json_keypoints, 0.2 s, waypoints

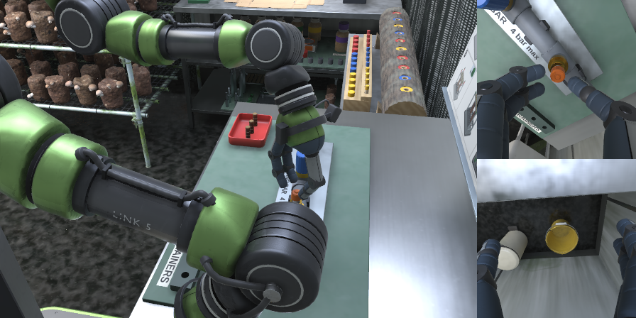R 625 -271 87, 0 0 -100, 100 0 0, 126, tips 0 -75 146, 12 74 147, -12 74 147. L 678 52 133, -3 3 -100, 69 -72 -4, 25, tips 0 22 145, 12 -21 146, -12 -20 147. Base. Camera 728 -549 617, -20 79 -58, 98 21 -4
{"right": {"points": [625.2, -271.2, 207.5, 551.8, -271.1, 87.7, 697.9, -271.1, 87.3], "thumb": [0.0, -74.9, 145.6], "index": [11.5, 73.6, 146.7], "middle": [-11.5, 73.6, 146.7]}, "left": {"points": [680.6, 49.1, 253.3, 693.2, 35.9, 132.5, 661.9, 68.4, 134.2], "thumb": [0.0, 21.6, 145.4], "index": [11.5, -20.9, 146.3], "middle": [-11.5, -20.4, 146.5]}, "base": [0.0, 0.0, 0.000]}

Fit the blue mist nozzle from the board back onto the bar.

{"right": {"points": [624.6, -271.3, 207.6, 551.3, -271.3, 87.7, 697.4, -271.3, 87.5]}, "left": {"points": [659.6, 53.8, 262.4, 676.1, 36.0, 141.3, 635.8, 78.0, 143.6], "thumb": [0.0, 28.6, 145.4], "index": [11.5, -26.9, 146.3], "middle": [-11.5, -27.2, 146.5]}, "base": [0.4, -0.2, 0.000]}
